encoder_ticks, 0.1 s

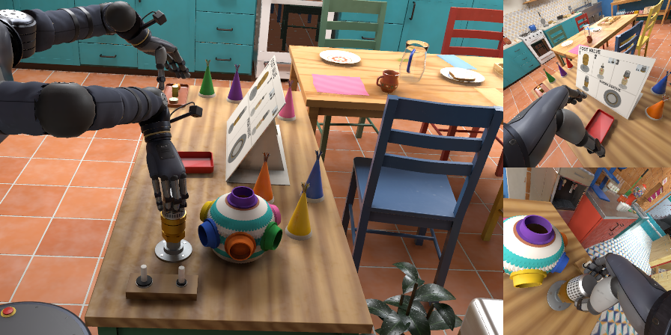R joints 97 8 -110 91 -106 99 -39, 534 -46 952, 0 1 -100, 52 -85 -1, 52, tips 15 13 125, 21 80 126, 4 80 126, -12 80 122, -28 82 109. L joints 80 66 -64 136 56 -115 129, 460 311 1100, 34 -14 -93, -38 -93 0, 96, tips 15 12 123, 21 -106 124, 4 -106 125, -13 -107 122, -28 -104 102. Torso joints 712. Base. Camera 742 -1024 1615, -3 87 -50, 99 8 7
3156,2140,793,3083,838,3175,1607,52,15,13,125,21,80,126,4,80,126,-12,80,122,-28,82,109,2956,2800,1322,3590,2683,735,3515,96,15,12,123,21,-106,124,4,-106,125,-13,-107,122,-28,-104,102,712,0,0,2048

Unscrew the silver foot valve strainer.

3136,2073,795,2920,987,3260,1795,52,15,13,125,21,80,126,4,81,126,-12,81,122,-28,83,109,2955,2801,1322,3590,2683,737,3515,96,15,12,123,21,-106,124,4,-106,125,-13,-107,122,-28,-104,102,712,0,0,2048
